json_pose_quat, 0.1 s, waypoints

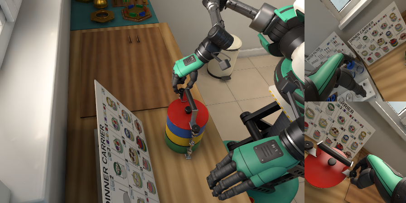R 506 -59 187, 0 2 -100, 100 -1 0, 10, tips 13 29 125, 17 65 126, 6 44 71, -10 40 63, -22 41 57. L 505 334 315, 0 0 -100, -100 0 0, 96, tips 15 12 123, 21 -106 124, 4 -106 125, -13 -107 122, -28 -104 102. Base. Camera 738 527 802, -14 -66 -74, -98 18 2
{"right": {"position": [0.506, -0.059, 0.187], "rotation": [0.007, -0.711, -0.703, -0.005], "gripper": 0.010, "thumb": [0.013, 0.029, 0.125], "index": [0.017, 0.065, 0.126], "middle": [0.006, 0.044, 0.071], "ring": [-0.010, 0.040, 0.063], "little": [-0.022, 0.041, 0.057]}, "left": {"position": [0.505, 0.334, 0.315], "rotation": [0.000, 0.707, -0.707, 0.000], "gripper": 0.096, "thumb": [0.015, 0.012, 0.123], "index": [0.021, -0.106, 0.124], "middle": [0.004, -0.106, 0.125], "ring": [-0.013, -0.107, 0.122], "little": [-0.028, -0.104, 0.102]}, "base": [0.000, 0.000, 0.000]}

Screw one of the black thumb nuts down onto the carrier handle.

{"right": {"position": [0.506, -0.058, 0.188], "rotation": [0.007, -0.711, -0.703, -0.004], "gripper": 0.001, "thumb": [0.017, 0.027, 0.125], "index": [0.015, 0.067, 0.126], "middle": [0.006, 0.044, 0.070], "little": [-0.021, 0.041, 0.056]}}
